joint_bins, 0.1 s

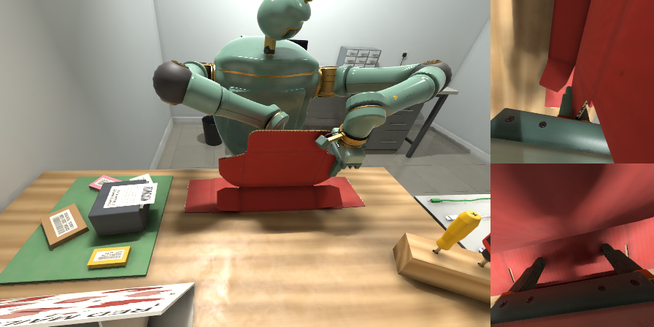R joints 122 10 -113 123 103 -84 139, 410 -12 17, 25 0 -97, 0 -100 0, 110. L joints 127 38 -108 109 147 -103 8, 461 160 107, -20 1 -98, -98 0 20, 2. Torso joints 187. Base. Camera 946 -166 498, -80 11 -59, 10 99 5

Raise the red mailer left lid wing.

128 128 128 128 128 128 128 255 126 128 128 127 127 128 127 0 128 128 128 128
